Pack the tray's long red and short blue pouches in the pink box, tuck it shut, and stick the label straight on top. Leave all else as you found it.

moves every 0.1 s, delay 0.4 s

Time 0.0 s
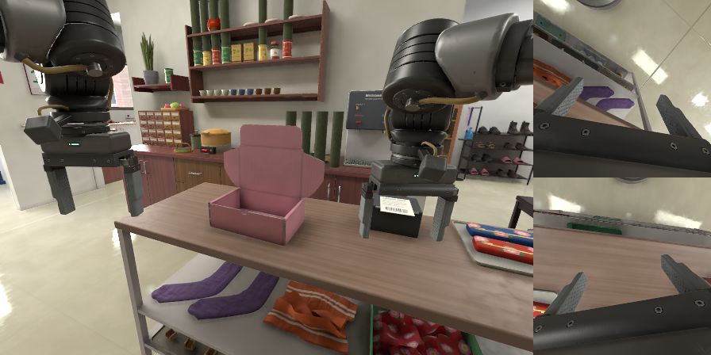C517 R555555340500600500400500507110e579489280 L429543339500600500400500507110e412483278 E504516

hold
E490503
E466510
E432519
E399528
E379534
E378534
E394530
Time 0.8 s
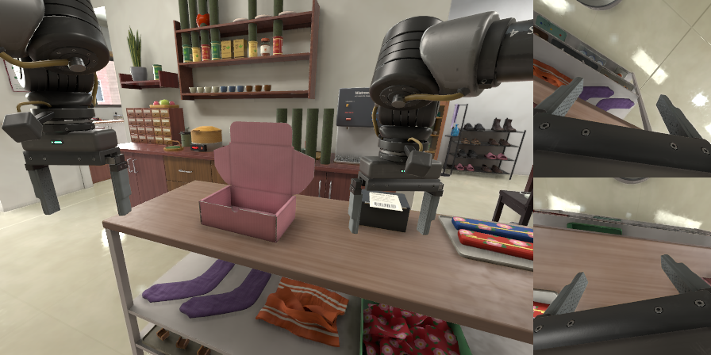C518 R542554346500600500400500497110e573489288 L418542332500600500400500496110e407482269 E498518

E428520
hold
hold
hold
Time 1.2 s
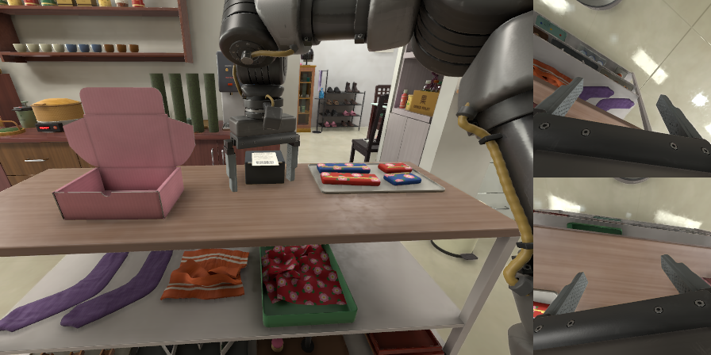C526 R481551354500600500413500450110e534485317 L377539282500600500413500450110e397479222 E470526

hold
hold
hold
hold
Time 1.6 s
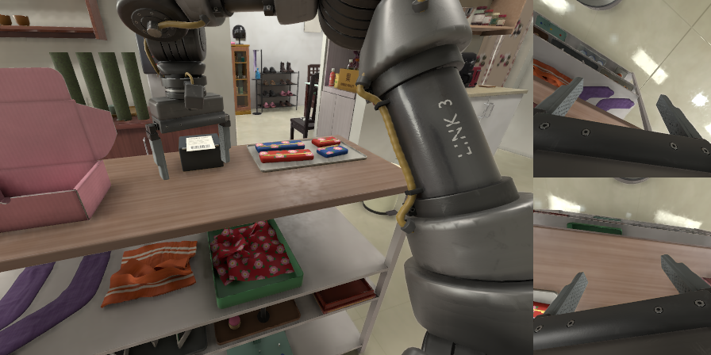C528 R464550350500600500421500439110e522484321 L371538266500600500421500439110e399478209 E462528

R500498500 L500498500
R500494500e500494500 L500494500e500494500
R500489500e500488500 L500488500e500488500
R500483500e501482501 L500483500e498482499
R501478499e500479500 L500478499e500478500
R500473500e499476498 L500473500e503475502
R500470500e498474496 L500470500e506474504
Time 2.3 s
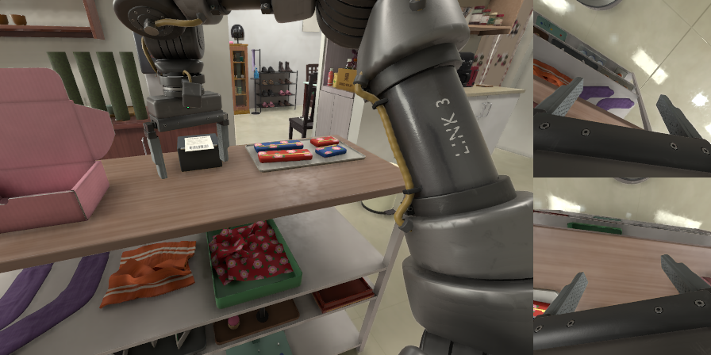C528 R463550350500600500421500439110e522484321 L370537266500600500421500439110e399478209 E462528

R500472500e498475497 L501473500e503475502
R500475500e499476499 L501475500e501476500
R500477500e500477501 L500477500e499477499
R500477500e500477500 L500476500e500477500
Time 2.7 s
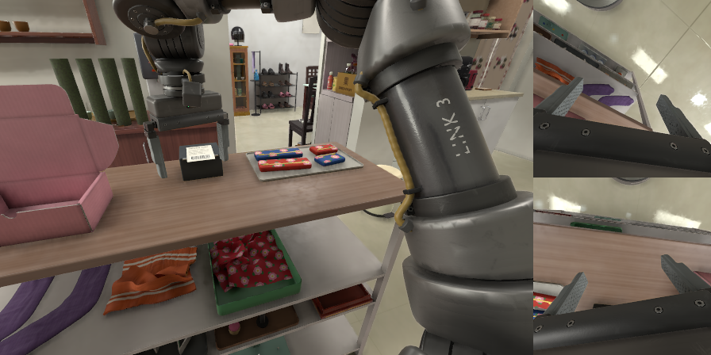C528 R463549350500600500421500439110e521484320 L370536266500600500421500438110e400478210 E462528

R500477500e501477500 L500477500e499477500
R500477500e500476500 L500476500e500476500
R500476500e500476500 L500476500e500476500
R500477500e500477501 L500477500e500476500
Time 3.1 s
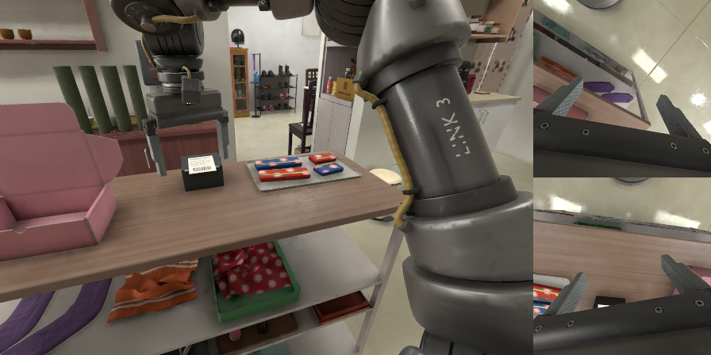C528 R464548350500600500421500439110e521484320 L371536266500600500421500439110e400478210 E462528

R500476500e500476500 L500476500e500476500
R500475500e500476500 L500475500e500476500
R500475500e500476499 L500475500e500476500
R500476500e500476500 L500476500e500476500
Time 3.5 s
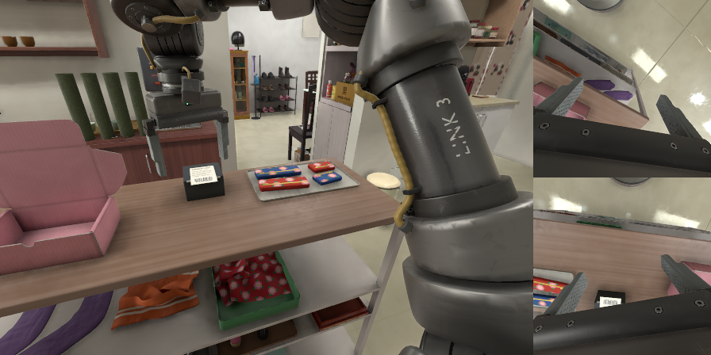C528 R463548350500600500421500439110e521484320 L371536266500600500421500439110e400478210 E462528

R500477500e501476501 L500477500e499476499
R500477500e501476501 L500477500e499476499
R501475500e500476500 L500475500e500476500
R501476500e500476500 L500476499e500477500
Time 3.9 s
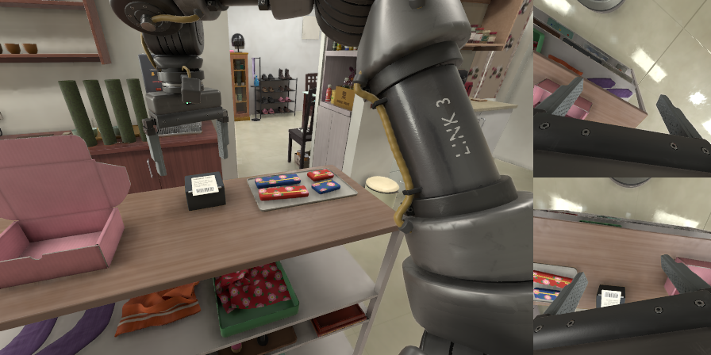C528 R463548350500600500421500439110e521484320 L370536266500600500421500439110e400478210 E462528

R500476500e500477500 L500476499e500477500
R500478500e501477501 L500478500e498477499
R500481500e502478504 L500481500e495478497
R500487500e503483505 L500487500e494483496
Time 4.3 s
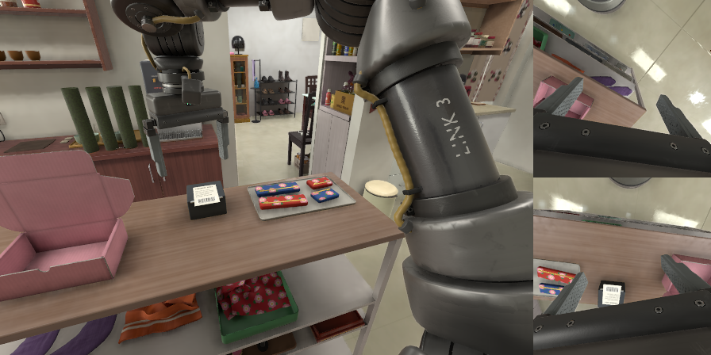C528 R464548350500600500421500439110e521484320 L370536266500600500421500439110e400478210 E462528

R500493499e502490503 L500493500e496490497
hold
hold
hold
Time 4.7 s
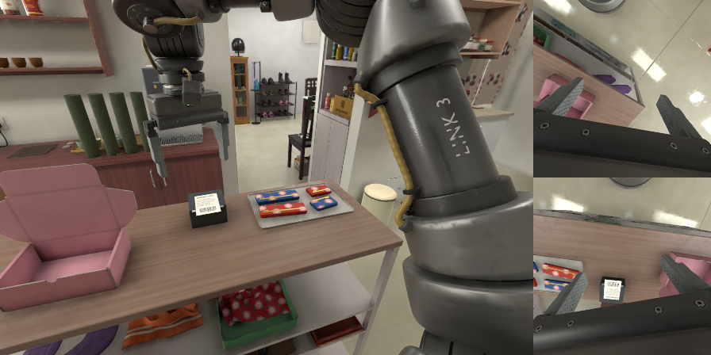C528 R463550351500600500421500439110e521484321 L370537266500600500421500439110e399478209 E462528

hold
hold
B500500496
B500500489
B500500479
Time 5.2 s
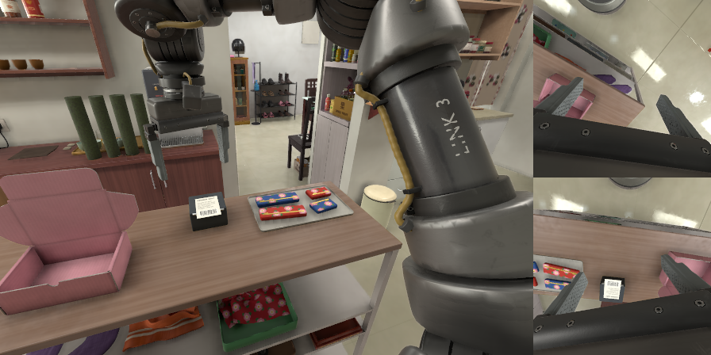C528 R463550350500600500421500439110e522484321 L370538266500600500421500439110e399478209 E462528

L502499501 B500500471
R502500502 B500500464
B500500457
L501500501 B500500450
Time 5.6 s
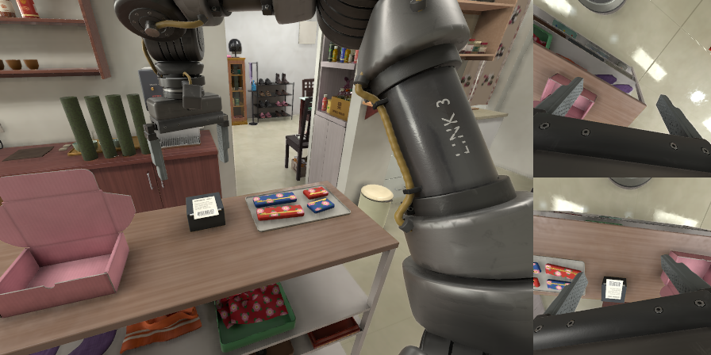C528 R464550350500600500421500439110e522484322 L370538266500600500421500439110e399478209 E462528

B500500443
R501500500 B500500437
R502500500 B500500432
L501499501 B500500427
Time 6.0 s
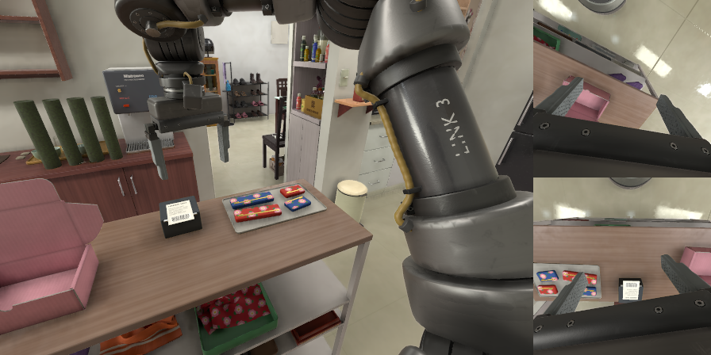C528 R464550351500600500421500439110e522484321 L371538266500600500421500438110e399478209 E462528

B500500422
R501499500 B500500418
B500500415
B500500415
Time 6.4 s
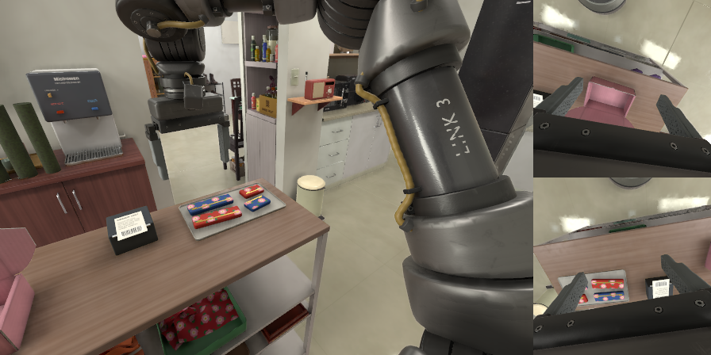C528 R464550350500600500421500439110e522484321 L371538266500600500421500439110e399478209 E462528

B500500413
B500500412
B500500411
B500500413
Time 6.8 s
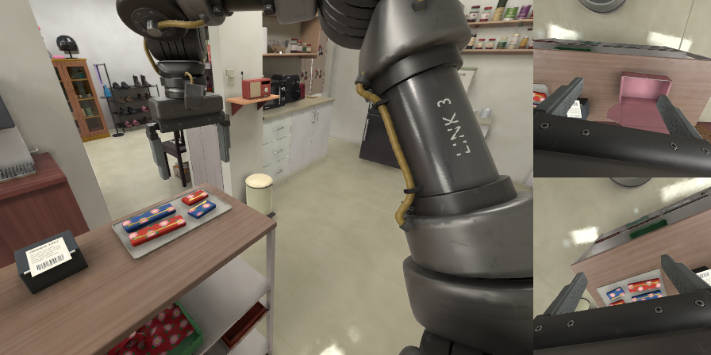C528 R464550351500600500421500439110e522484321 L371538266500600500421500439110e399478209 E462528

B500500413
B500500416
B500500420
B500500424
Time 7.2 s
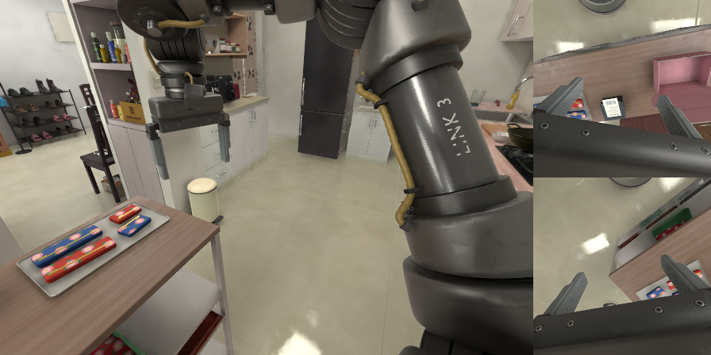C528 R464550351500600500421500439110e522484321 L371538266500600500421500439110e399478209 E462528

B500500427
B500500433
B500500439
L500500499 B500500445
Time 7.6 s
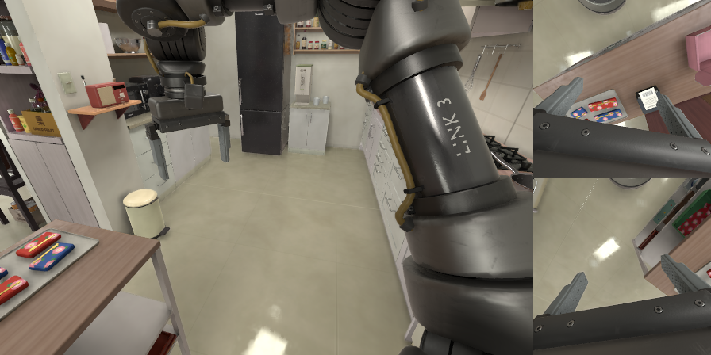C528 R464550351500600500421500439110e522484321 L371538266500600500421500439110e399478209 E462528

B500500451
R499500499 B500500459
B500500465
L499500499 B500500473
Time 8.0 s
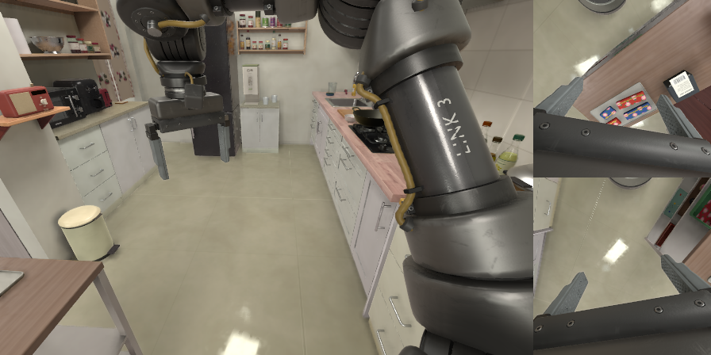C528 R464550351500600500421500439110e522484321 L371538266500600500421500439110e399478209 E462528

B500500481
R499499499 L499500498 B500500490
B501500499
B505500510
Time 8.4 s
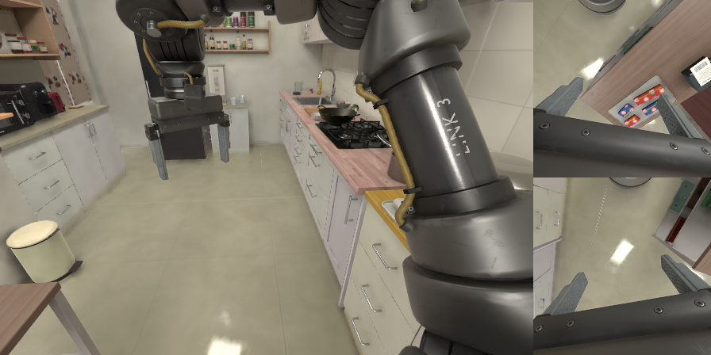C528 R464550350500600500421500439110e522484321 L371538266500600500421500439110e399478209 E462528

B512500522
R497501501 L498501500 B519501535
B525501547
L497501500 B531502557
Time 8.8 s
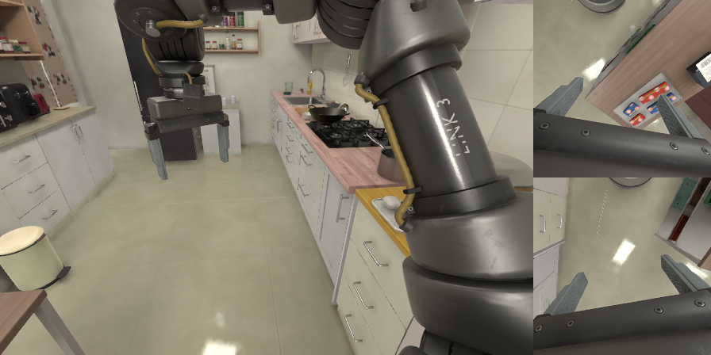C528 R464550350500600500421500439110e521484322 L370538266500600500421500439110e398478209 E462528

R497500499 B536502564
L499500498 B539502571
B543503577
B544503581
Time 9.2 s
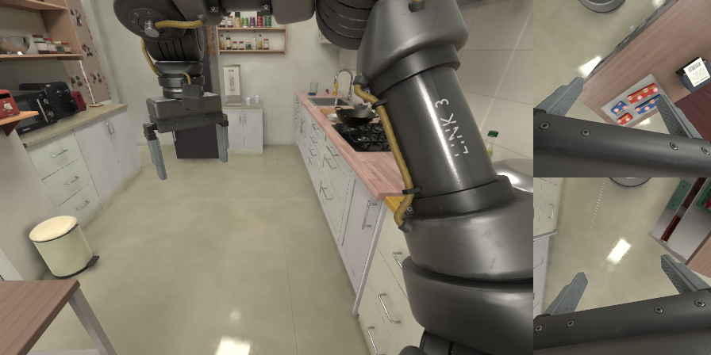C528 R463550350500600500421500439110e521484321 L370538266500600500421500439110e398478208 E462528

R498500499 B545503582
B544503581
L500499498 B544503580
B541503574
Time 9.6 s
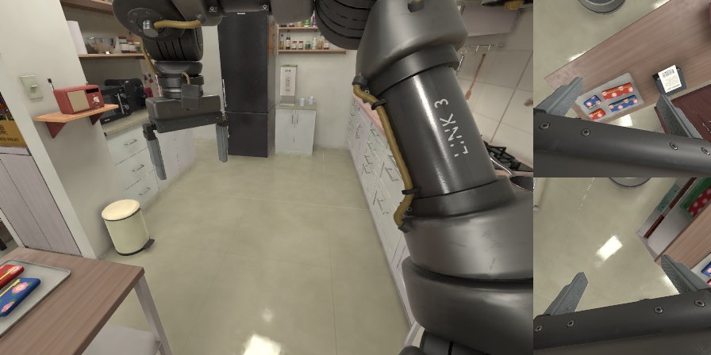C528 R463550350500600500421500439110e521484321 L370538265500600500421500438110e398478208 E462528

B537503567
B533502559
R502499499 L502499499 B527502549
B521501538
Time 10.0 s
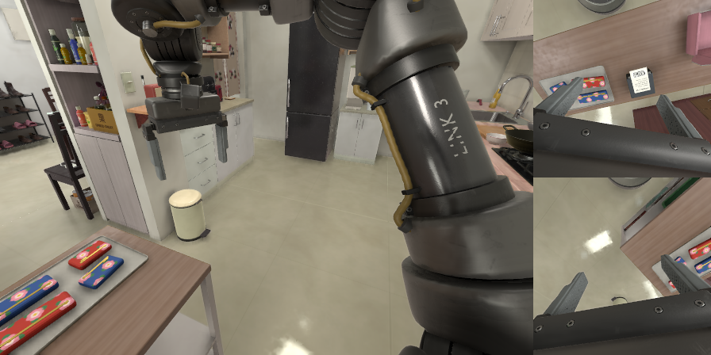C528 R463550350500600500421500439110e521484321 L370538265500600500421500439110e399478208 E462528

R503499500 L502499500 B514501526
L503499500 B508501513
R504499500 L503499501
hold
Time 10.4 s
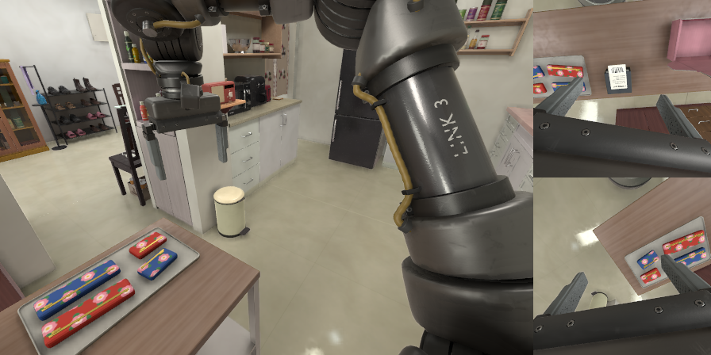C528 R463550350500600500421500439110e522484321 L370538265500600500421500439110e399478208 E462528

hold
hold
hold
hold
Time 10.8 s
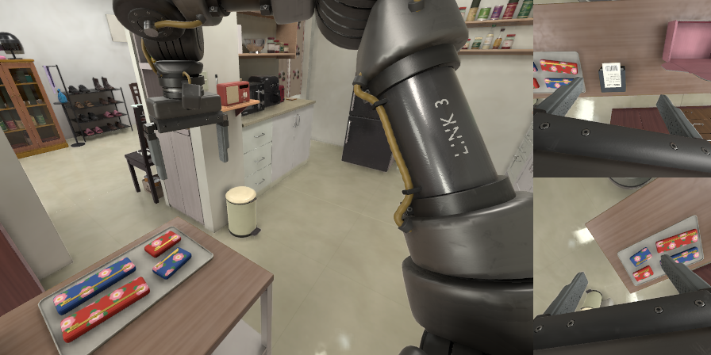C528 R464550350500600500421500439110e522484321 L370538266500600500421500439110e399478209 E462528

hold
hold
R499504501500496500462 L504507507500504500461e499501501 B500500500
R495509502500492500500 L508515515500509500500e498502503
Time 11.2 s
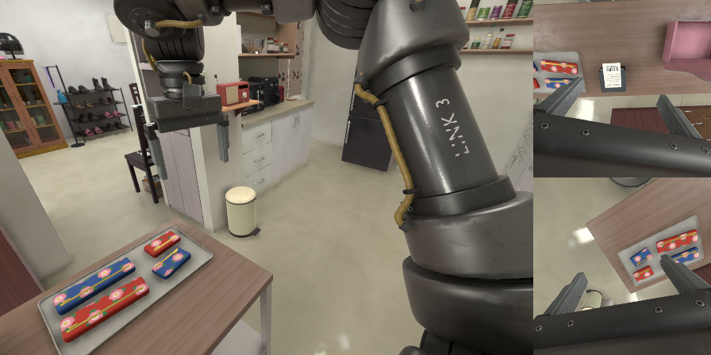C528 R464550350500600500421500439110e522484321 L370538266500600500421500439110e399478209 E462528

R491516504500485500500 L514527526500516500500e492507509
R488522507500480500500 L518535534500521500500
R485530509500473500500 L521541540500524500500
R482536510500468500500 L522543542500525500500
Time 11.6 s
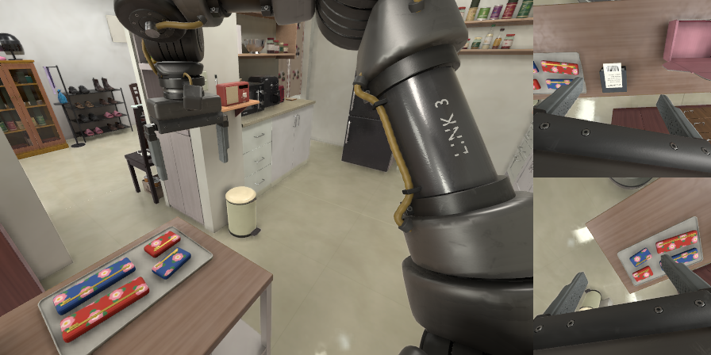C528 R463551351500600500424500435104e521485322 L372540268500600500418500442106e398479210 E462528

R480540510500463500500e483520517 L522543542501526500500
R479540511500462500500e481525519 L522543541501526500500
R479540511500462501500e480527519 L522542541501526499500e493524539
R479541510500462501500e479529518 L522542541500526500500e494529543
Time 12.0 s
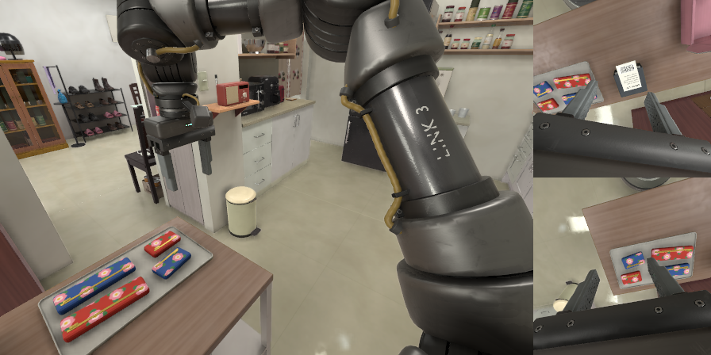C528 R457561354500600500449500414072e517489326 L379554282500600499405499469071e394484218 E462528

R479541511500462500500e478530515 L522543542500526500500
R479541511500462500500e476531514 L522543542501525500500
R479541511500461500500e476533512 L522543542501525500500
R479541510500462501500e477534511 L522542541501525500500
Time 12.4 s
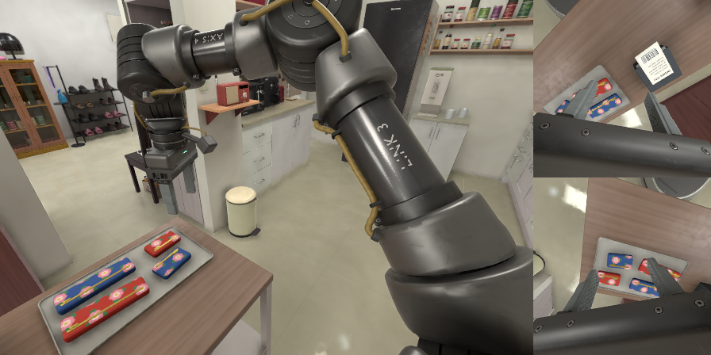C528 R450577358500600500497500400072e509499333 L388571297500600500400500502071e392493233 E462528

R479540510501463501500e477533507 L522542541500526500500e517532543
R480538510501465501500e477532505 L522542541500526500500e518536542
R483533509501469500500e479529503 L521542540501525500500e519539541
R486527507500474500500e483526502 L520540538501523500500e521540536
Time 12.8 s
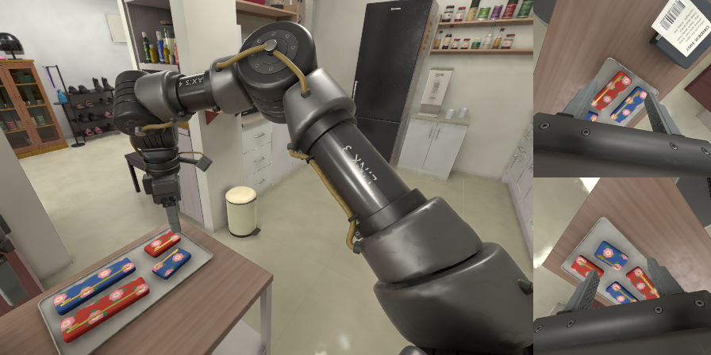C528 R442593362500600499545499411072e500512337 L396587313500600500406500535071e396503249 E462528

R490519504500481500500e488518500 L516532530501519500500e519535529
R494512503500487500500e492511499 L512522522500514500500e516527521
R497506501 L506511511e508516511
hold
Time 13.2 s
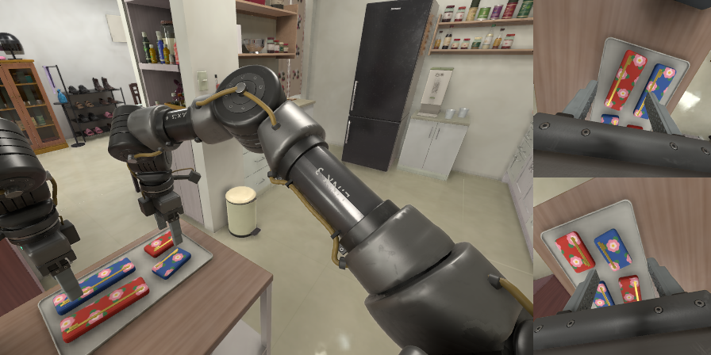C528 R435606365500600500577500437072e492523338 L404603328500600500423500564071e404517265 E462528

L500500500501500500500
hold
hold
R499509501500498500500 L499509500
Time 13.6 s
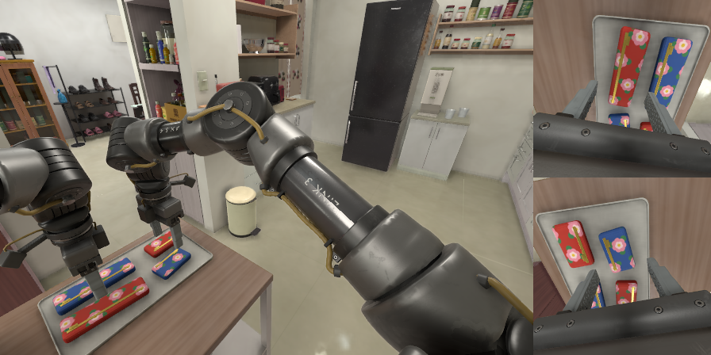C528 R433610366500600499584499446072e489526338 L407609334500600500431500573071e408525271 E462528

R498521502500497500500 L497520501
R496537503500495500500e495529508 L495535501500499500500e491527507
R495545504500495500500 L494542501
R496544502 L496541500
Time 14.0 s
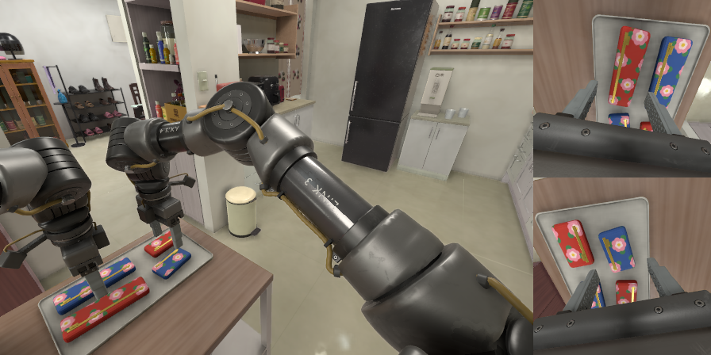C528 R433610366500600500584500446072e489526338 L407610334500600500431500573071e407525271 E462528

R498535501500499500465e497528506 L499532500500500500464
R500524499e499521505 L501522499
R501517499e501514504 L501515499
R501510500e501507502 L500509500
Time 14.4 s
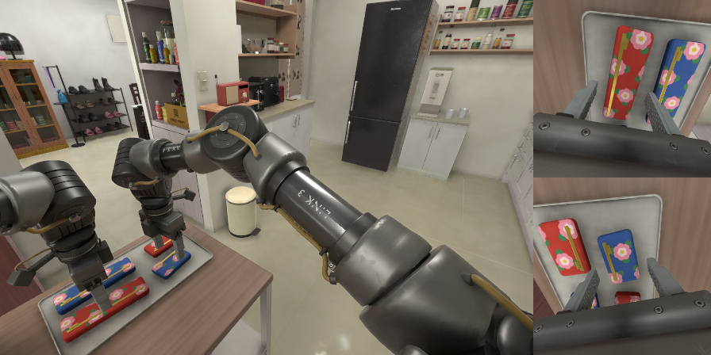C528 R432625367501600499587499451072e486538340 L406624334500600500431500572071e404535273 E462528

hold
R500503500500500500497
L500501500500500500497
hold
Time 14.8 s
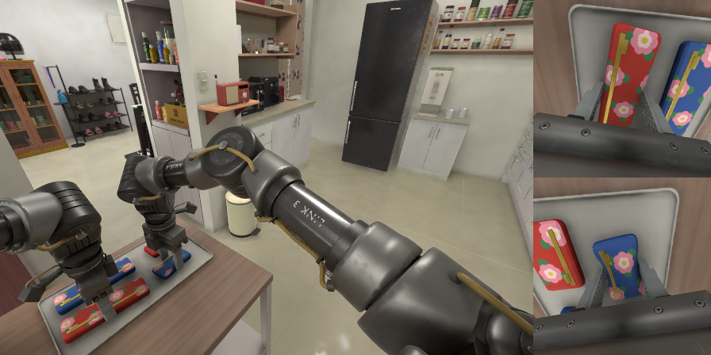C528 R431632367500600500587500451038e486543342 L405631335500600500431500572041e403540274 E462528

hold
hold
R500500500
hold
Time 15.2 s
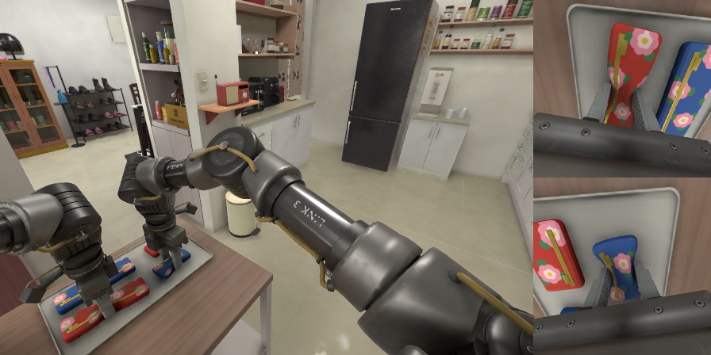C528 R431632367500600500587500451035e486544342 L405631335500600500431500572033e403540274 E462528

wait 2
R500501500
R500499500 L500498500
R499491500 L499487500
R499480500501499500500 L499474500
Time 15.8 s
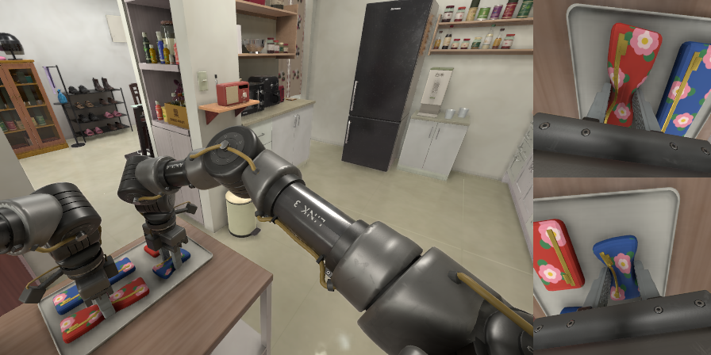C528 R431632367500600500587500451035e486543342 L406631334500600500431500572033e403540274 E462528

R501463499501496500500 L499459498500504501500
R505455496500492500500 L501455495500510501500
R508463494500486500500 L502465491500518500500
R512479492500479500500 L503482488500525500500
R514491490500472500500 L502493486499531500500
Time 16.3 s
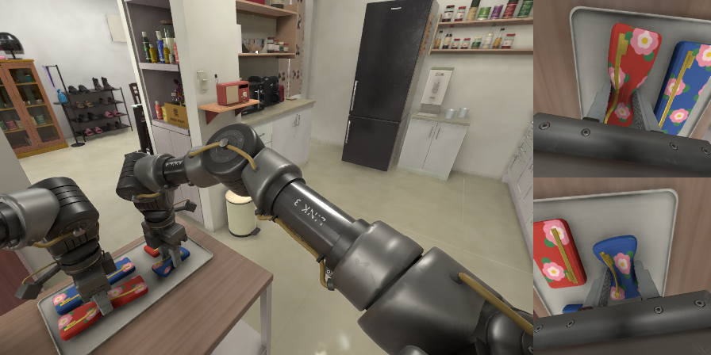C528 R431627367500600500588500452035e487539341 L405625334500600500431500572033e404534272 E462528

R517493489499467500500 L502495484499537500500
R519492487500463500500 L503493482500540500500
R521491486500461500500 L503493480500542500500
R521491484500460500500 L503493480500542500500
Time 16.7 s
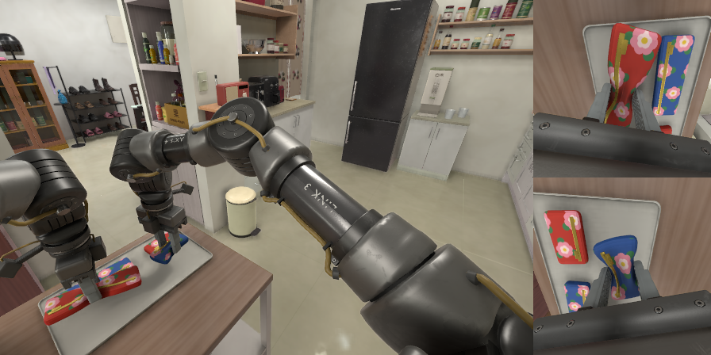C528 R434615365500600501596500471035e492529342 L406614331500600501451499587033e402525269 E462528

R521492485500461500500e522485505 L503493480500542499500e492484486
R521492486500461500500 L503494480500542499500e488488486
R520492486500461500500 L503493481500542500500e490488486
R520491485500460499500 L503493481500542500500
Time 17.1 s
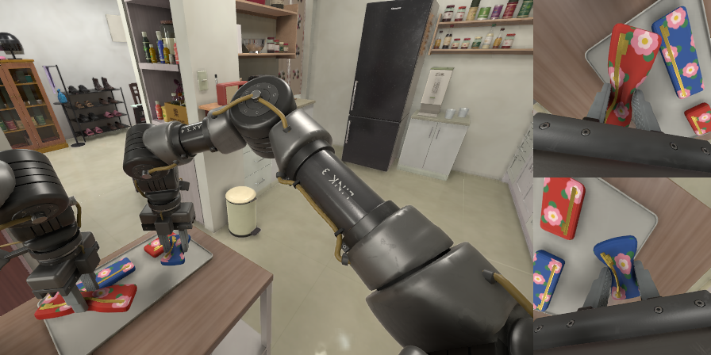C528 R441612360500600500598500519035e501522344 L407611324499600500501500600033e400518263 E462528

R521491485499460499500e520491504 L503492480500542500500e494488486
R521491485499461500500 L503493480500542500500e492489486
R521492486499461500500 L503493481500543500500
R520492486500461500500 L504494481499542500500
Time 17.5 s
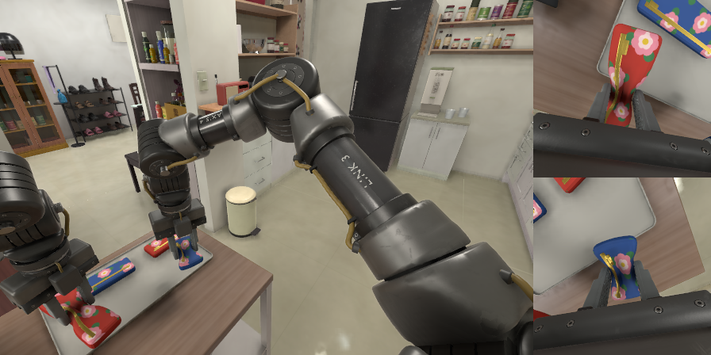C528 R449610354499600501576500565035e509516345 L408609317500600500554500584033e396513258 E462528

R521492486500460500500 L503493480499542500500e495489486
R521491485500460500500 L503493480500542500500e492491486
R520491486500460500500 L503493481500543500500
R520491486500461500500e518495502 L503493481500542500500
